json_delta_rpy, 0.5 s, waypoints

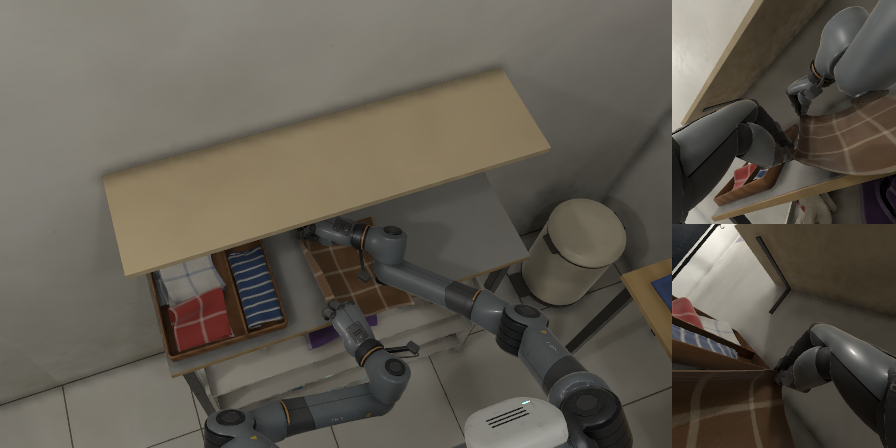R 737 75 80, 45 54 -71, 46 54 71, 0, tips 15 39 124, 24 49 125, 6 50 126, -13 48 121. L 526 61 78, 62 17 -77, -74 -19 -64, 0, tips 16 -39 124, 24 -50 125, 6 -49 125, -13 -47 121. Base. Camera 18 291 1501, 44 -19 -88, -34 -94 3

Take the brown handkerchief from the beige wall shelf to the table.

{"right": {"position": {"x": 1.8, "y": -105.0, "z": 2.6}, "rotation": {"roll": -7.5, "pitch": 5.9, "yaw": 2.9}, "thumb": {"thumb_x": 3.8, "thumb_y": 23.1, "thumb_z": -8.9}, "index": {"index_x": -0.8, "index_y": -13.2, "index_z": -5.4}, "middle": {"middle_x": 0.0, "middle_y": -9.0, "middle_z": -5.0}, "ring": {"ring_x": -0.4, "ring_y": 0.1, "ring_z": -0.3}}, "left": {"position": {"x": -0.1, "y": -102.1, "z": 3.9}, "rotation": {"roll": -1.0, "pitch": 5.6, "yaw": -0.7}, "grip": 0.01, "thumb": {"thumb_x": 3.9, "thumb_y": -23.0, "thumb_z": -9.3}, "index": {"index_x": -0.9, "index_y": 14.6, "index_z": -6.5}, "middle": {"middle_x": 0.0, "middle_y": 6.1, "middle_z": -3.8}, "ring": {"ring_x": -0.4, "ring_y": 0.1, "ring_z": 0.0}}}
